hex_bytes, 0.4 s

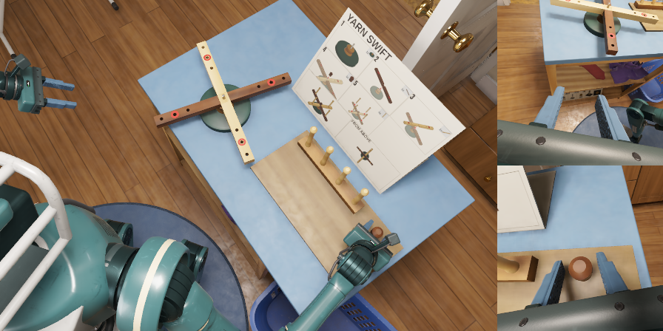R 349 1043 182, 52 68 52, 70 0 -71, 46. L -478 917 524, 72 67 19, 25 1 -97, 45. Base. Camera 1074, 0 94 34, 100 0 0

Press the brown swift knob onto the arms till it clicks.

800800800800800800EDE800800800800800800961800800800
